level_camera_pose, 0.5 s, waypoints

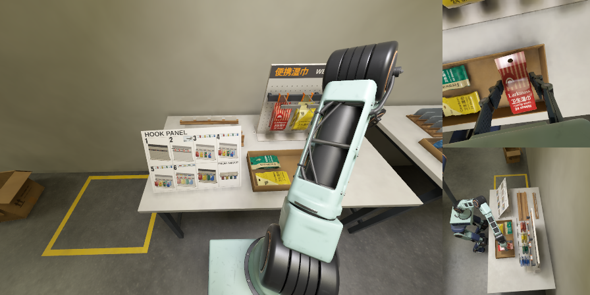R 491 601 485, -1 99 14, 99 -1 12, 68. Base. Camera 715, 0 75 66, 100 0 0
R623650371499599514599499512068 B500500500

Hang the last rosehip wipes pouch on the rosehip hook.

R600630374495575566600501507067
